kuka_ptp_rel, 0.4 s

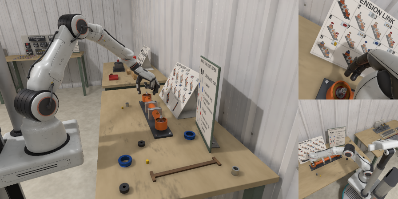R joints -38 35 86 -55 51 74, 666 371 102, -1 8 -100, 93 -36 -4, 79, tips 22 16 177, 34 116 178, 9 117 178, -14 57 93, -31 56 83. Torso joints 529. Base. Camera 201 -772 549, 36 85 -38, 92 -40 -3

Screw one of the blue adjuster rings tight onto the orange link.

PTP_REL {A1 0.06, A2 -4.25, A3 1.81, A4 -0.54, A5 5.16, A6 0.12}
GRIP(79.7)
SET_ring({ring_x 0.1, ring_y -0.1, ring_z 1.0})
SET_little({little_x -0.5, little_y -0.4, little_z 1.3})
